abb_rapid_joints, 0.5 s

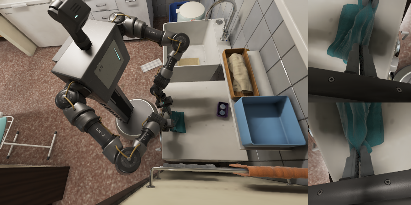R joints 81 28 -108 111 -57 -36 52, 512 -138 73, 37 16 -91, 84 36 40, 5. L joints 81 5 -121 110 -35 -55 -79, 472 -44 76, 53 -40 -75, -84 -36 -40, 4. Torso joints 846. Base. Camera 592 -356 1042, -24 33 -91, 93 34 -12
T_ROB_R: MoveAbsJ [80.5,27.9,-108.2,111.1,-56.5,-35.6,52.1], vmax, fine, tool0;
T_ROB_R: g_MoveTo 5.3;
T_ROB_L: MoveAbsJ [81.3,5.0,-121.2,110.4,-35.0,-54.8,-78.5], vmax, fine, tool0;
T_ROB_L: g_MoveTo 4.4;
Set_torso [846.5];
Set_base [0.0,0.0,0.0];

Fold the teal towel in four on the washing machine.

T_ROB_R: MoveAbsJ [77.2,28.9,-109.4,112.3,-54.0,-39.6,50.5], vmax, fine, tool0;
T_ROB_R: g_MoveTo 5.5;
T_ROB_L: MoveAbsJ [78.6,3.0,-124.1,109.6,-31.9,-58.1,-79.4], vmax, fine, tool0;
T_ROB_L: g_MoveTo 5.2;
Set_torso [845.4];
